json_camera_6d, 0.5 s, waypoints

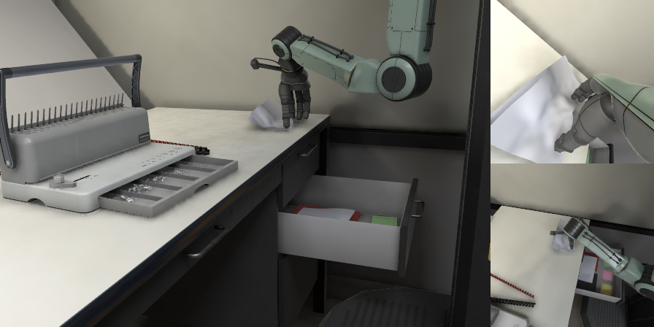R 139 -137 1496, 3 96 28, 30 -28 91, 98, tips 20 0 150, 27 115 151, 5 121 150, -17 116 145. Camera 619, -3 -96 -27
{"arm": {"position": [0.139, -0.137, 1.496], "rotation": [-0.954, -0.059, 0.294, 0.299, -0.276, 0.914], "gripper": 0.098, "thumb": [0.020, 0.000, 0.150], "index": [0.027, 0.115, 0.151], "middle": [0.005, 0.121, 0.150], "ring": [-0.017, 0.116, 0.145]}}

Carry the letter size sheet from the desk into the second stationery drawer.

{"arm": {"position": [0.137, -0.185, 1.483], "rotation": [-0.954, -0.059, 0.294, 0.298, -0.275, 0.914], "gripper": 0.094, "thumb": [0.020, -0.001, 0.148], "index": [0.027, 0.113, 0.150], "middle": [0.005, 0.116, 0.150], "ring": [-0.017, 0.113, 0.145]}}
